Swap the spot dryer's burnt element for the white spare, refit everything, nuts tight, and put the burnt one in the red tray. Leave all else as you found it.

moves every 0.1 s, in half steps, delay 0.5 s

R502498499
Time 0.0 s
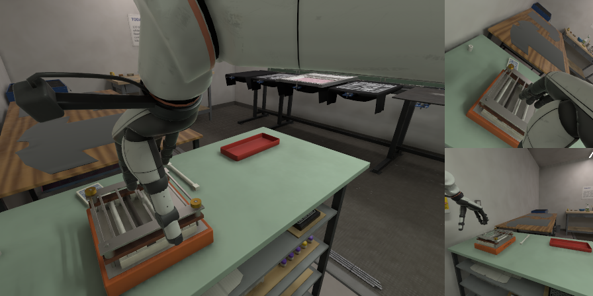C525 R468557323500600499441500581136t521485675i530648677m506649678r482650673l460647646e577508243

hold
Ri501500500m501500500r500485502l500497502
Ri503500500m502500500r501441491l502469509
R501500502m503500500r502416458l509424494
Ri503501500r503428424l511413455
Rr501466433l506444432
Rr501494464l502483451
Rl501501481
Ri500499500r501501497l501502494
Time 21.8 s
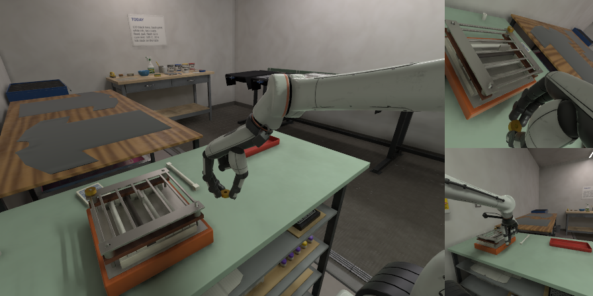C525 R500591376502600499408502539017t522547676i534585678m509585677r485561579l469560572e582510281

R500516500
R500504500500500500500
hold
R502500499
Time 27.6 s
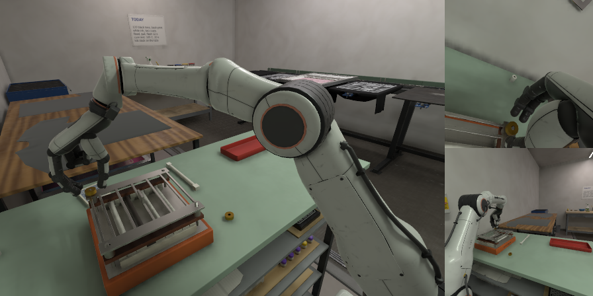C525 R410581372503600500404503472036t521537677i534595678m509595678r486557594l469555585e526524331

R529494507
R548490505
R525490467
R486496432i499494499m500493498
R454496459m501489497
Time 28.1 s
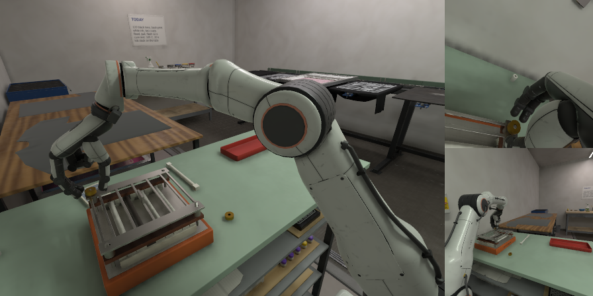C525 R410582372503600500404502472036t521537677i534595678m509595678r486557594l469555585e526524331

R433496522i500499500m500496499
R460502569m500499500
R508502590i500501500m500501500
R546506561t494503499
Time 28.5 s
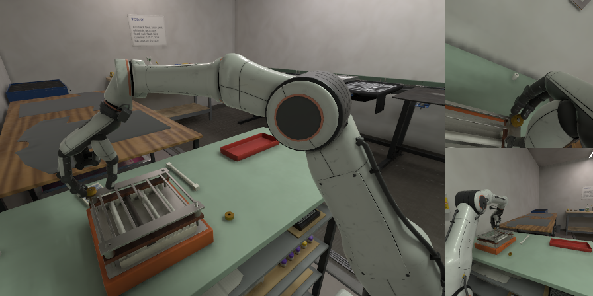C525 R414581368502600499404502472040t521537677i534596678m509601679r486557594l469555585e531520326

R565500494m500501500
R558492442t500501500
R517496414t501499500
R476504425i499490499
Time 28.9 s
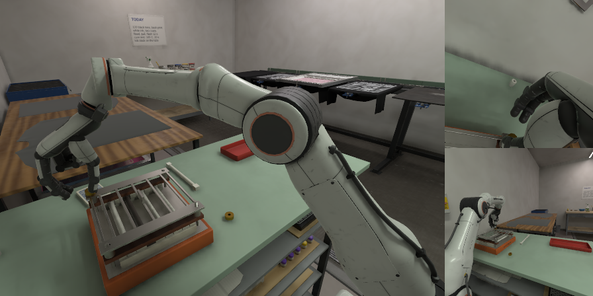C525 R405580374504600500404503472036t524537677i534595678m509594678r486557594l469555585e520530335

R447506479i500497500m501495499
R437500540i500499500m500499500
R474500577i500501500
R518500588
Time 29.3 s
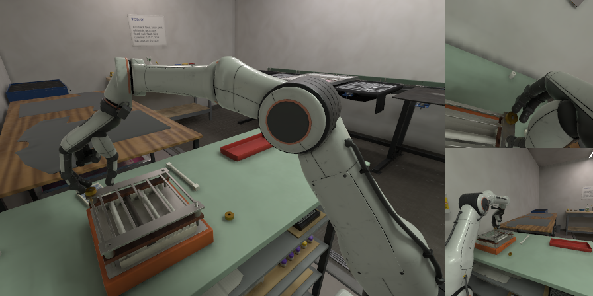C525 R415580372501600501404501473041t521538677i534599678m508601679r486557594l469555585e531519327

R554508544t494502500
R569500479t499501500
R547492432
R506496408
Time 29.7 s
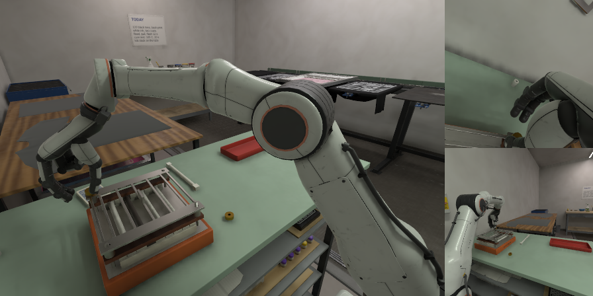C525 R405580370503600500404503472040t528534677i534594678m509595678r486557594l469555585e521528333

R467500434i499490498
R438502498i500498500m501495499
R446500556m500499500
R489502585i500501500
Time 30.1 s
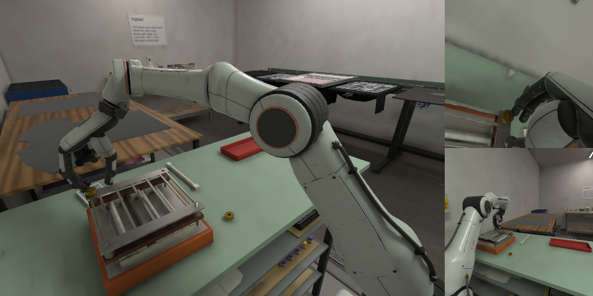C525 R414581375502600500404502472042t521538677i534606680m509595678r486557594l469555585e530521329

R530502581
R558508523t495500500
R567494462t499500500
R535492424
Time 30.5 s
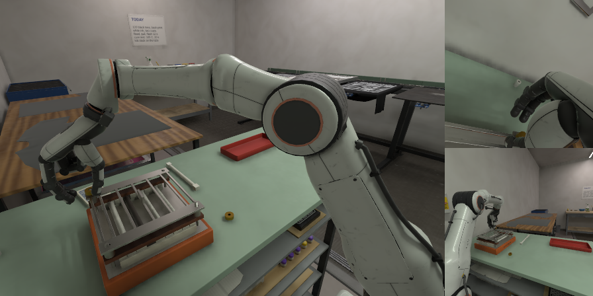C525 R406581368503600500404503472037t524536677i534594678m509595678r486557594l469555585e522526331

R493498414t501500500i500488499
R457504451
R434502518i500499500
R455500567i500501500
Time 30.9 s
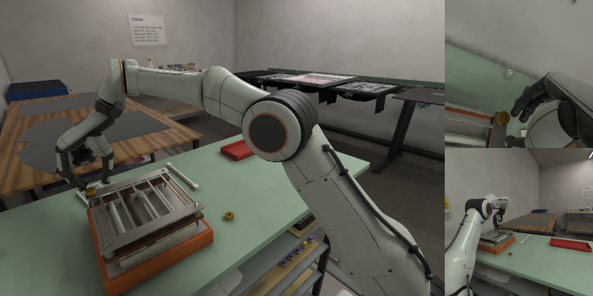C525 R411582378503600499404503472036t521538676i534595678m509595678r486557594l469555585e524526334

R504500590
R542504571t490506499
R564506503t497502500
R559492446t500501500
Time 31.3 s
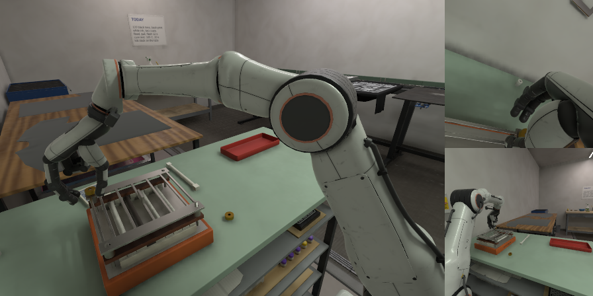C525 R409581366502600501404502472035t521538676i534594678m509595678r486557594l469555585e524524329

R523494416t501499500
R482498423i499489498
R449502474m501492498
R436498534i500499500m500498499
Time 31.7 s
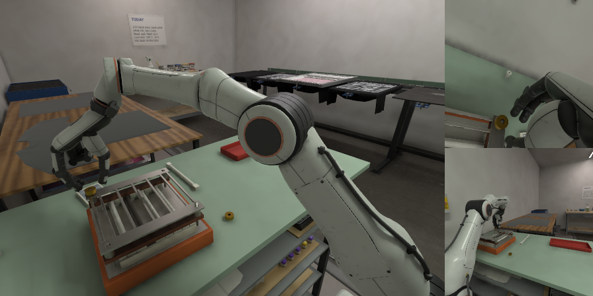C525 R408582379503600499404503472036t521538676i534595678m509595678r486557594l469555585e522529336

R470502576i500501500m500500499
R516500591t496503500m500501500
R550506555t490506499
R568502486
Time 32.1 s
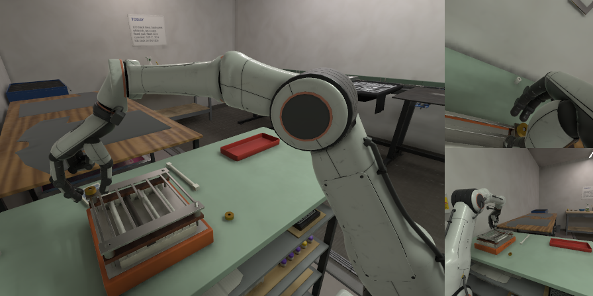C525 R411581364502600500404502472036t521538676i534594678m509595678r486557594l469555585e528522327

R550492435t500501500
R509496409t501500500i500491499
R470500430i499489498
R441500490i500498499m501493498
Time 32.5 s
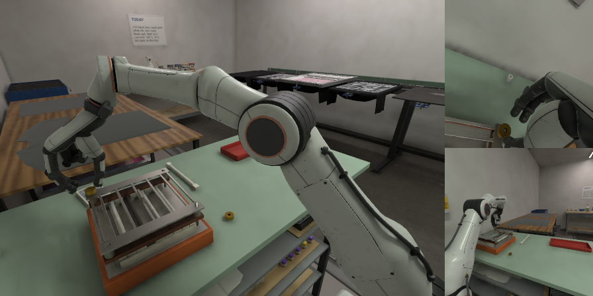C525 R408581379503600500404503472037t522537677i534595678m509595677r486557594l469555585e523528335

R442498551i500501500m500498500
R482500584
R526502585i500501501m500500501
R556508533t490505499
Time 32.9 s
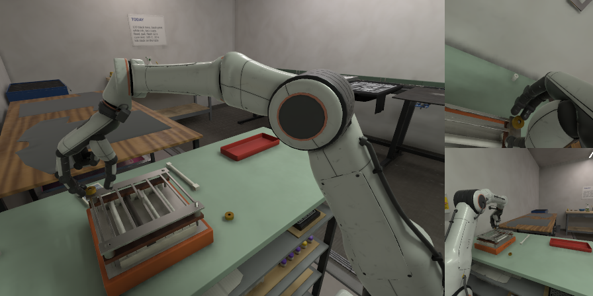C525 R413581366502600500404502472037t521538676i534595678m509598678r486557594l469555585e530520326

R569498468t498501500
R540490426
R496496410t501500501i500488498
R459500446t501500500i499491498m501492497
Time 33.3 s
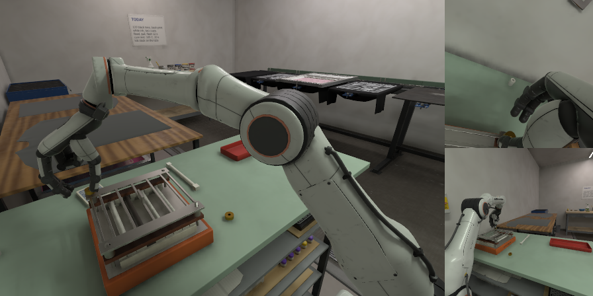C525 R405580373504600500404503472040t529534677i534595678m509595678r486557594l469555585e521529333

R436498514i500499499
R452502565i500501500m500500499
R499500588
R537504576t489507499
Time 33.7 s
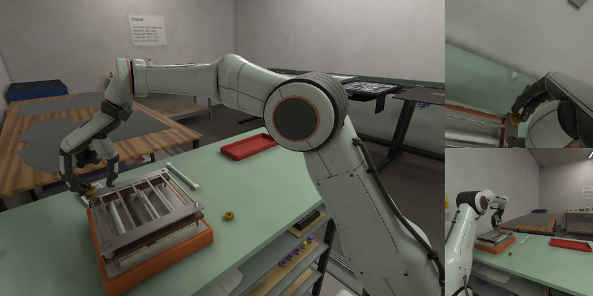C525 R414581369501600500404501473041t520538676i534597679m508602680r486557594l469555585e531519326

R562506512
R563494453t499501500
R527492421t501500500
R485498419t501499500i499489498
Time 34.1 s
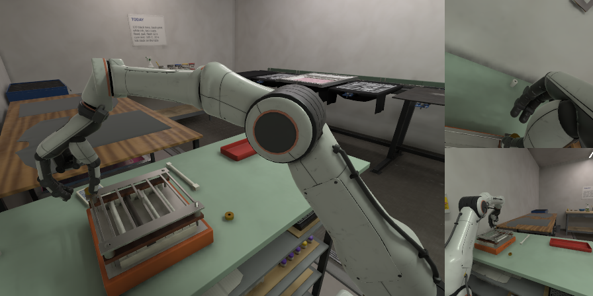C525 R405580372504600500404503472042t531531677i534595678m509595677r486557594l469555585e521529334

R452502464m501491498
R434498529i500499500m500497500
R465500574i500501500m500499500
R512500593
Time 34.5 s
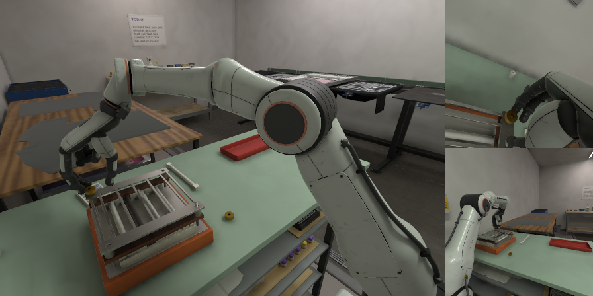C525 R415581373501600500404501473042t520538676i535602679m508601679r486557594l469555585e531520328

R546504561t488509499m500501500
R567504493
R554492439t500501500
R515494413
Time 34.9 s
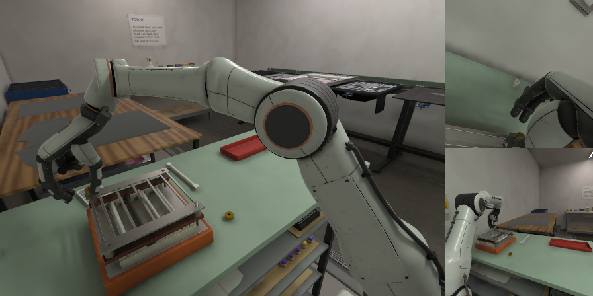C525 R405581369503600499404503472041t530532677i534594678m509594678r486557594l469555585e521528332

R473500429i499489498
R444500487i500497500m501492498
R438498544i500499500m500498500
R478500581i500501501
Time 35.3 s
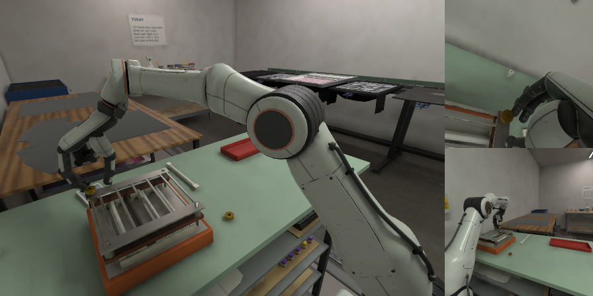C525 R412582377502600499404502472038t520538677i534601679m509595678r486557594l469555585e526524333

R523502588m500501500
R553504542t487510498
R567500473t498503500
R543492429t500501500
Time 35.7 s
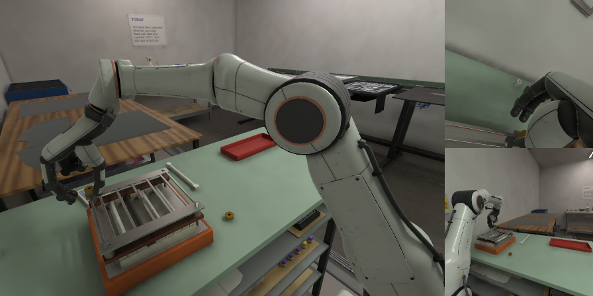C525 R407581367503600500404503472036t523537677i534594678m509595678r486557594l469555585e522526331

R502496410t502499500i500490498
R463500440t501499500i499491498m501493499
R439498509i500498499
R452502545i500501500m500499500
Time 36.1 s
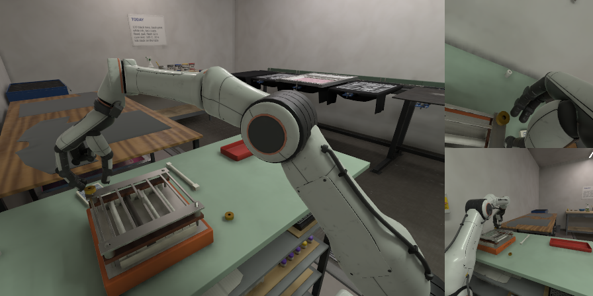C525 R412582378503600499404502472037t520538676i533598679m509595678r486557594l469555585e528523332

R508502538
R537502525t493507499
R528500510t495507499
Rt499502500
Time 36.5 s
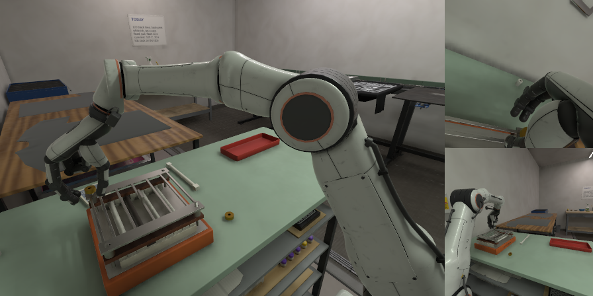C525 R409581365502600501404502472035t521538676i534594678m509595678r486557594l469555585e525523329

hold
R503498501t501499500
Rt501505500i500496500m500495500
hold
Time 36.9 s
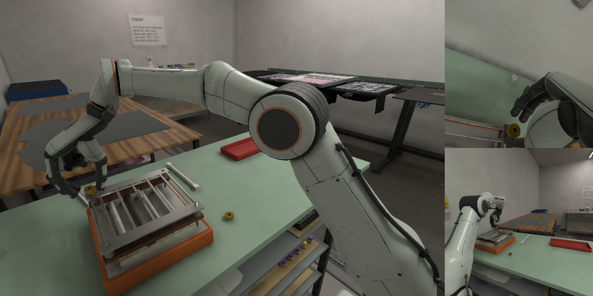C525 R409581372503600500404503472037t522536677i534595678m509595678r486557594l469555585e525524331

Ri500495500m500495500
Rt500504500i500495500m500495500
Rt500504500m500495500
Rt500504500i500495500m500495500
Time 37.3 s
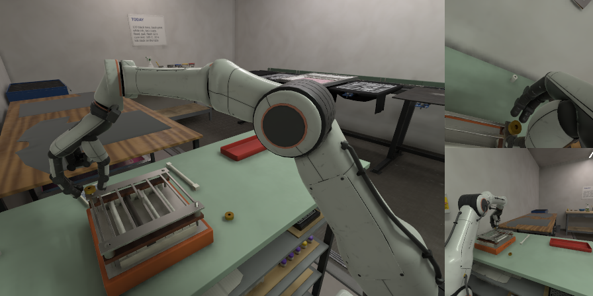C525 R410581372502600500404502472035t521538677i534595678m509595678r486557594l469555585e526524331

Rt500500499i500495500m500495500
Rt500499500i500495500m499500500
Rt500504499i500499500m500499499
Rt501510498i499499499m500497498r500501497l501501498
